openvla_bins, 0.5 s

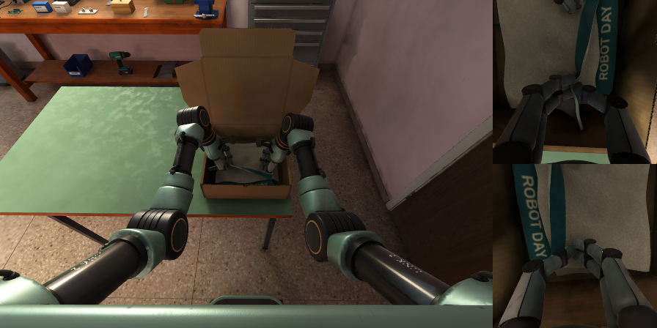R 68 6 822, -34 49 80, 4 -85 53, 0, tips 0 -7 144, 12 3 146, -12 3 146. L -69 1 801, 34 53 78, -1 83 -56, 0, tips 0 4 141, 12 -7 145, -12 -6 144. Base. Head 0 54. Camera 732, 0 -58 -81

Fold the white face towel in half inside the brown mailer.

129 125 125 130 128 128 0 128 129 128 128 127 128 128 127 128 129 132 126 118 134 129 0 128 128 128 128 128 128 128 128 128 128 128 128 128 128
